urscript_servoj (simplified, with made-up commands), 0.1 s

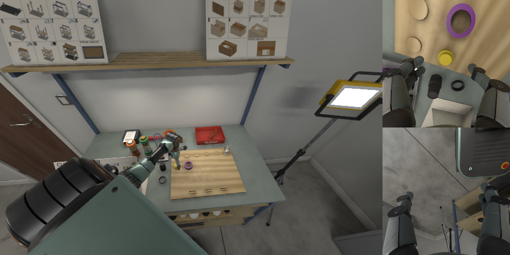R joints -25 3 45 1 -12 -87, 74 -278 641, 14 -4 -99, 5 100 -4, 126, tips 0 -75 146, 12 74 147, -12 74 147. L joints 6 25 83 25 -89 55, 447 404 932, 0 0 -100, -53 -85 0, 85, tips 0 52 145, 12 -51 146, -12 -50 147. Torso joints 933. Base. Head 35 43. Camera 119 48 1699, 60 42 -69, 57 -82 0
right: servoj([-0.4385, 0.0543, 0.7863, 0.0176, -0.2084, -1.5179])
right: rq_move(0)
right: set_thumb([0.000, -0.075, 0.146])
right: set_index([0.012, 0.074, 0.147])
right: set_middle([-0.012, 0.074, 0.147])
left: servoj([0.1099, 0.4350, 1.4404, 0.4282, -1.5609, 0.9558])
left: rq_move(83)
left: set_thumb([0.000, 0.052, 0.145])
left: set_index([0.012, -0.051, 0.146])
left: set_middle([-0.012, -0.050, 0.147])
set_torso([0.933])
set_base([0.000, 0.000, 0.0000])
set_head([0.6122, 0.7553])

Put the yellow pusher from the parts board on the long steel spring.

left: servoj([0.1152, 0.4214, 1.4010, 0.4148, -1.5299, 0.9415])
left: rq_move(123)
left: set_thumb([0.000, 0.039, 0.145])
left: set_index([0.012, -0.040, 0.146])
left: set_middle([-0.012, -0.040, 0.147])
set_base([0.000, 0.000, 0.0003])
set_head([0.6101, 0.7553])
